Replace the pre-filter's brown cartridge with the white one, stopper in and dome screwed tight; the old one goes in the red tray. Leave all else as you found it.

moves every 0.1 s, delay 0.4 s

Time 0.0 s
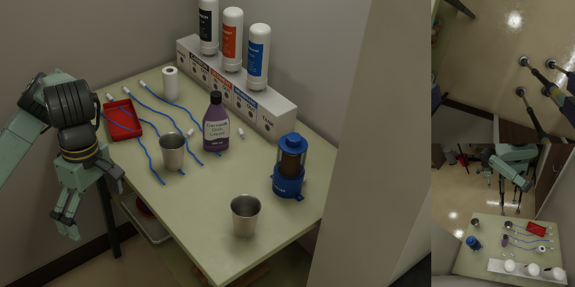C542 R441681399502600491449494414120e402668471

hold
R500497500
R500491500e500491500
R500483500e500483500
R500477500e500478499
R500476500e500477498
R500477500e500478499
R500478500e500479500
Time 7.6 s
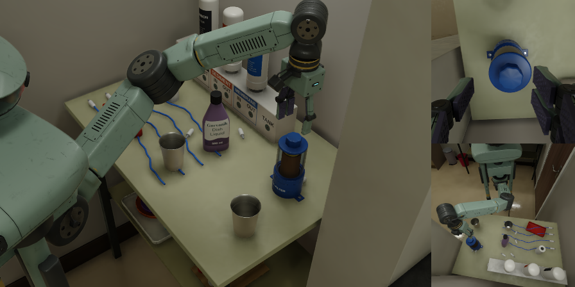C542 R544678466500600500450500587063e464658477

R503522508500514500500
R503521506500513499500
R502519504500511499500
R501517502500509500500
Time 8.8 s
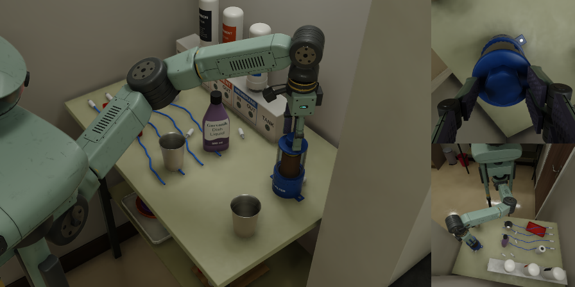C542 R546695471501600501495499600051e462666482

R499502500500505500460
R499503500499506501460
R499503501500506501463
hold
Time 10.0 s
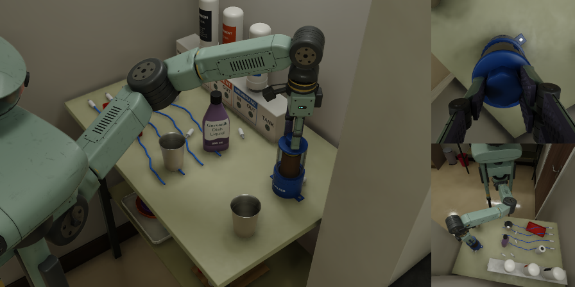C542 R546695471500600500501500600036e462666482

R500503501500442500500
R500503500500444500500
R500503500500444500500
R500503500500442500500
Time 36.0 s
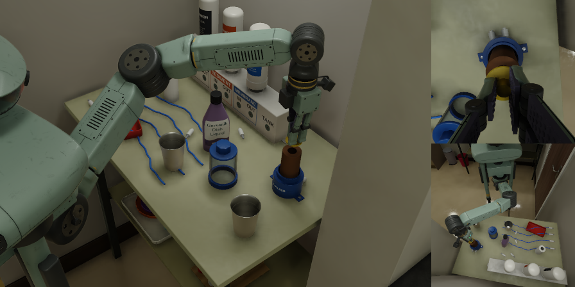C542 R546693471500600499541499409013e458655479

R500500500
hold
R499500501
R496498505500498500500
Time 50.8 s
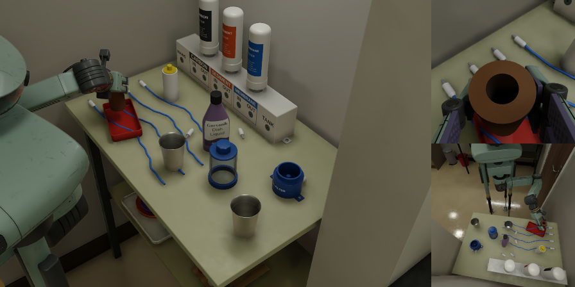C542 R425711545505564576600500493045e341694463

R501519500
R501516500
R500512500
R500508500
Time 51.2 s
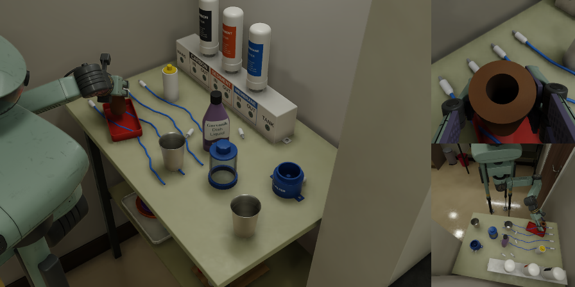C542 R425716545505564576600500493045e341696463

R500504500
hold
hold
R500501500500500500521
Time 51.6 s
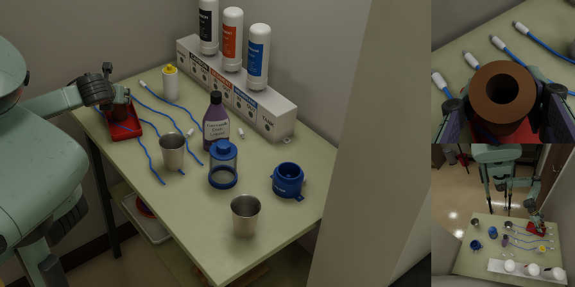C542 R425722545505564576600500493045e341701462

R500500500
R500499500
hold
hold
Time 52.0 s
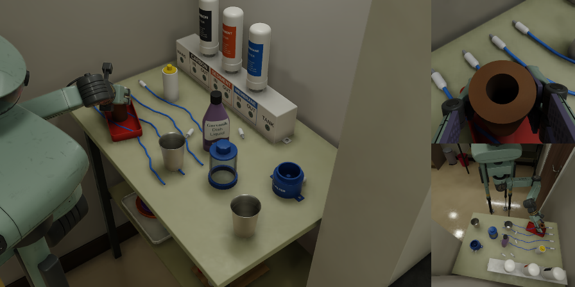C542 R425722545505564576600500493045e341701462

hold
hold
hold
R499496496
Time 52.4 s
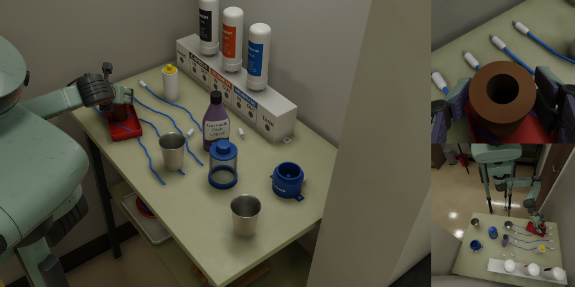C542 R425722545505564576600500493066e341701462

R499491492e496491496
R499483485
R499476480500500500508
R504473484500501500500
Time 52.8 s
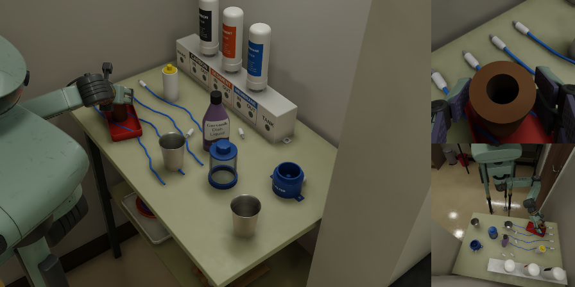C542 R425722545505564576600500493066e341701462

R512473492501503500500
R526476506501505500500
R536482519501506500500
R542491526501507500500
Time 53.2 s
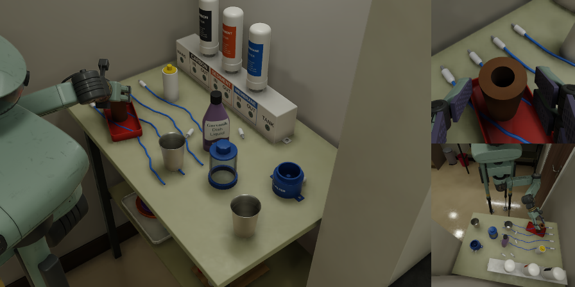C542 R425714538506564577600500493068e339696460

R544498528502507499500
R544506527503507499500
R541513525503507499500
R533516520502507500500
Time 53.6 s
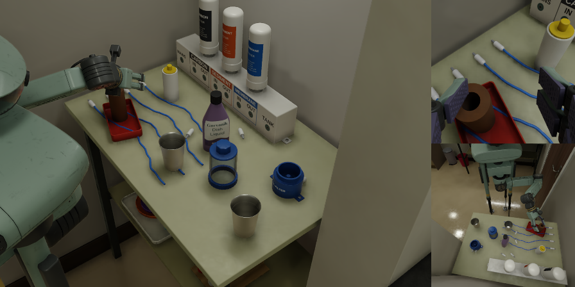C542 R437704543511563577599500485074e345690468

R525516515501505500500
R513509508501503499500
hold
hold
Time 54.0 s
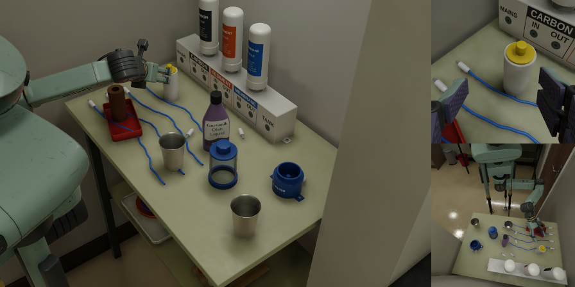C542 R455708554520561577597500475074e357691480

hold
R501504503
R502507508
R504511515
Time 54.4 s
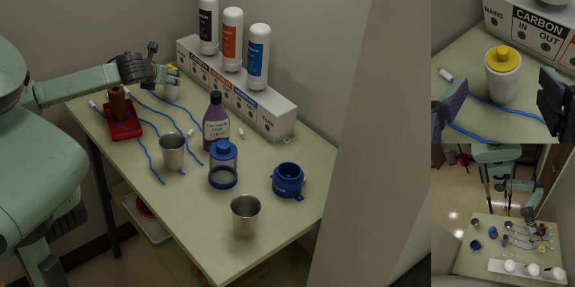C542 R459711557523560577596500472074e361693483

R506515520
R507517522e509505508
R506517522
R504514519
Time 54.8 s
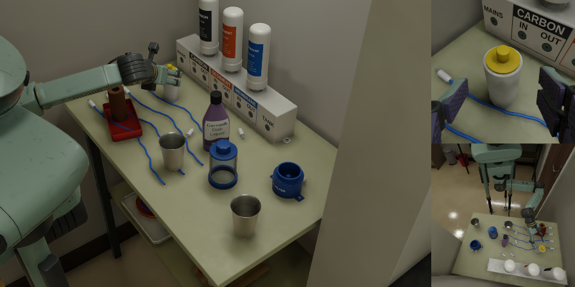C542 R460713559523560577596500472074e362694484

R504511514500500500460
R503507508500500500460
R502504505501500500460
R501502502501500500460
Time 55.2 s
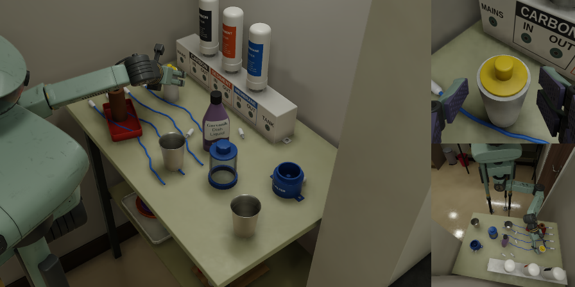C542 R462720568523560577596500472074e366697486

R500500500500500500460
R500500500500500500460
R500500500500500500490
R500500500500500500490
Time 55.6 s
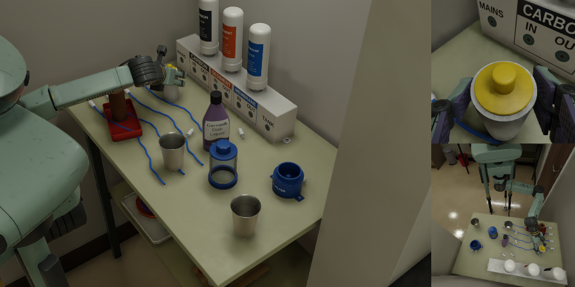C542 R464722572522560577596500472057e368699488

R500500500500500500490
hold
hold
R501491498
